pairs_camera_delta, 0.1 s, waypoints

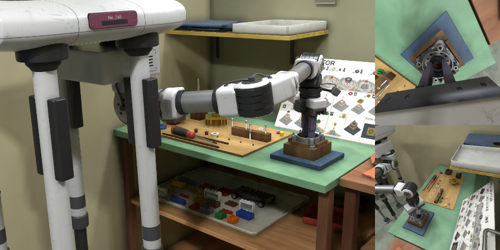R 384 28 1527, 3 96 27, 36 24 -90, 23. Base. Camera 1309, -2 -96 -27

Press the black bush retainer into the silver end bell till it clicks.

position x=+0 y=+0 z=+0 rotation rx=-0.3 ry=+0.5 rz=+0.4 grip=+7 | base forward=+0 left=+1 turn_left=+0.0
